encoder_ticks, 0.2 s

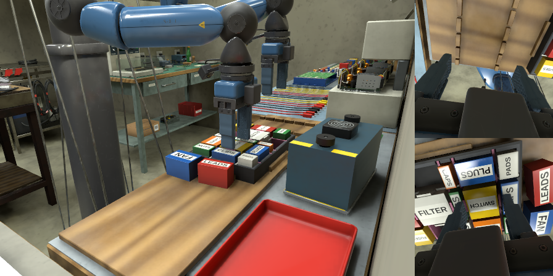R joints -25 7 83 0 -90 27, 441 -51 73, 0 0 -100, -4 -100 0, 56. L joints 4 -3 105 0 -102 -7, 416 241 131, 0 0 -100, -5 -100 0, 94. Torso joints 845. Base. Camera 699 -567 281, -51 79 -34, 85 53 -3
1768,2124,2997,2047,1021,2354,56,2096,2014,3242,2046,890,1967,94,845,0,0,2048

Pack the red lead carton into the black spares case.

1809,2104,3056,2047,982,2285,40,2095,2014,3243,2046,889,1968,94,845,0,0,2048
